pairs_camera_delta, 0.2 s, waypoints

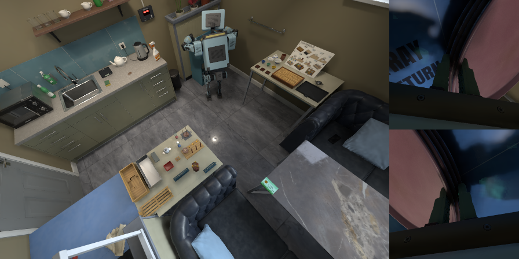R 392 -1627 2602, -43 53 73, 88 7 47, 15. L 56 -1552 2597, 61 30 73, 77 -43 -46, 15. Base. Camera 2222, -10 -49 -86

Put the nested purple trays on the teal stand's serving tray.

R: rotation rx=-0.1 ry=+0.0 rz=+0.0 grip=-15 | L: rotation rx=-0.1 ry=+0.0 rz=+0.0 grip=-15 | base forward=+0 left=+0 turn_left=+0.0
